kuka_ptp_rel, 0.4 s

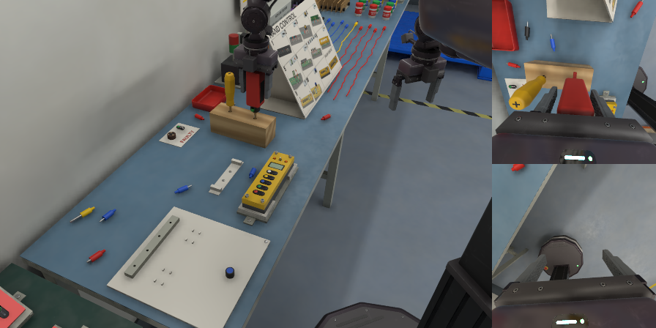R joints -9 1 -5 103 -5 -93 10, 403 -187 935, 0 0 -100, 0 -100 0, 110. L joints 73 15 -107 41 -64 5 72, 594 196 941, -1 0 -100, -73 -68 0, 64. Torso joints 943. Base. Camera -353 550 1493, 74 -25 -63, -33 -94 -1

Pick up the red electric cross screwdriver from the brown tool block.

L: PTP_REL {A1 -0.32, A2 0.26, A3 0.05, A4 0.43, A5 0.67, A6 -0.56, A7 0.15}
L: GRIP(24.5)
